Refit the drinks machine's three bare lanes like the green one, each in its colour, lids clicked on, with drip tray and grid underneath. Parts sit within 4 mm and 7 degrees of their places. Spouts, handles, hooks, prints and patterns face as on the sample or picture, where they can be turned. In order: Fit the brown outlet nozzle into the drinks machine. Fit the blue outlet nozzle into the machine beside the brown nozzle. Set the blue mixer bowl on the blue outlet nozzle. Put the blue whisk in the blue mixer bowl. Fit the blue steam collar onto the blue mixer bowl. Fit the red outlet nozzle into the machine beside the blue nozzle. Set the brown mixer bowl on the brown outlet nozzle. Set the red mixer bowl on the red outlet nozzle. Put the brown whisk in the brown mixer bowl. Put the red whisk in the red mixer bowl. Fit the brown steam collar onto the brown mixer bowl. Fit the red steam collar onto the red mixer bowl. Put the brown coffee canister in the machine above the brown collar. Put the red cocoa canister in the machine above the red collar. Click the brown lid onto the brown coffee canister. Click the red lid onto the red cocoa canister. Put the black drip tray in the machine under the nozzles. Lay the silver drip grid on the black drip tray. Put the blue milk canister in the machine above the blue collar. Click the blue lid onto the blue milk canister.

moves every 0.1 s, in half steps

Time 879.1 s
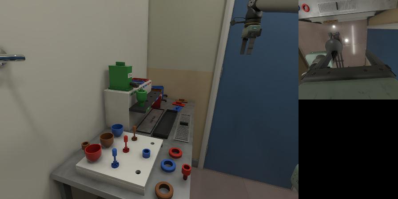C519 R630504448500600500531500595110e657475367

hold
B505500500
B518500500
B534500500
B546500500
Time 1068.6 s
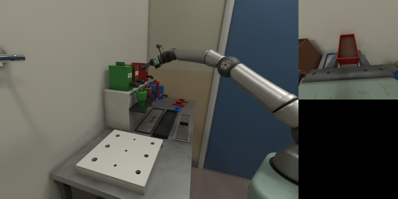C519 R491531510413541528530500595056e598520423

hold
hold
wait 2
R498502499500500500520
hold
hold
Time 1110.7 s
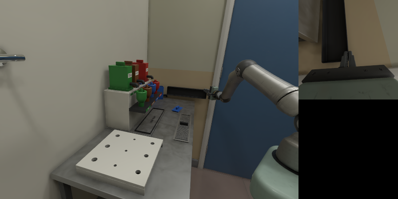C519 R630582562467499595501400500002e632522441

R477500504
R464500505
R457498505
R457498501501500503500
R462500494
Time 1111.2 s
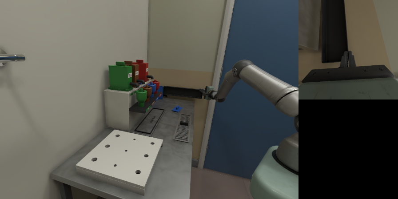C519 R620582563468499595501400500003e627523440

R464500488
R465498486
R463498484
R466498483
R469498486
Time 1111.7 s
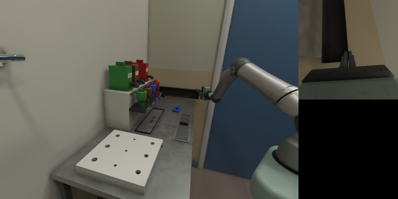C519 R611582559468499595501400500003e622520438

R476498489
R487500495
R496500499
R509500499
R522498500501502503500
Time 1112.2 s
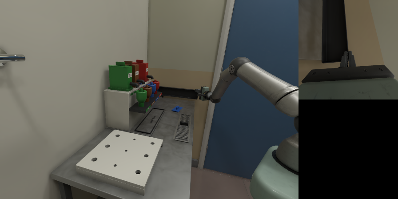C519 R610582557468499595502400499003e620519437

R536494505500504500500
R541492516501506498500
R537486531499508497500
R527482542500510496500
R518482537500508496500
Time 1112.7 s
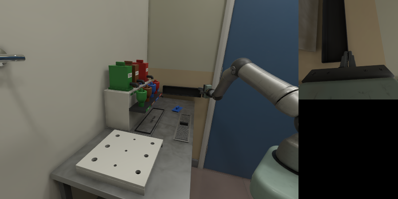C519 R618579564474501596498400500002e623521438

R510488523
R505492510499502502500
hold
R500498500
R500498500502500501500
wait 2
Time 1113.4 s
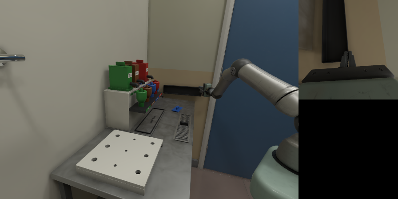C519 R620578567476502597497400501002e623521439

hold
R494508504
R484516507
R469530514
R459536518501498503500
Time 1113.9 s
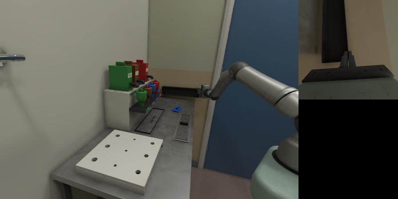C519 R616581569476502597497400501002e622525440

R449534521
R445522520
R439514519
R435510520
R430506520
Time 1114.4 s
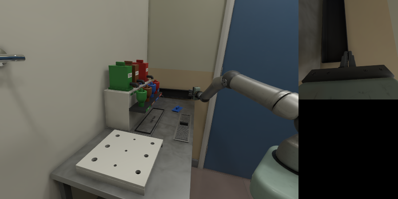C519 R599588575475502597497400501002e616537442

R426502521
R423500522
R426500521
R438500517
R453500510501498503500
